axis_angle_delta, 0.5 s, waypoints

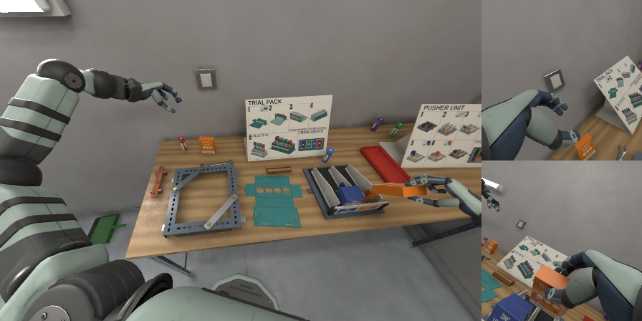R 470 -401 238, 33 66 -67, 74 26 62, 23, tips 13 19 104, 20 54 105, 5 54 105, -9 36 47. L 581 363 339, 21 -54 -82, -98 -6 -21, 39, tips 12 -14 105, 20 -65 105, 5 -66 105, -8 -34 55. Base. Camera 128 18 636, 64 15 -75, 23 -97 0

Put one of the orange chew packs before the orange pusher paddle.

right position: -1.6 -2.3 -7.9; rotation: 0.27 -0.96 0.09 4.8; gripper: 0.8; thumb: 0.1 1.3 -0.3; index: -0.1 -0.6 -0.2; middle: 0.0 -0.6 -0.3; ring: 0.0 -0.1 0.0
left position: 0.1 -0.1 -0.1; rotation: 0.09 0.96 -0.25 0.8; gripper: 3.9; thumb: 0.0 0.0 0.0; index: 0.0 0.1 0.0; middle: 0.0 -0.1 0.0; ring: 0.0 0.0 0.0
base: 0.0 0.0 0.0
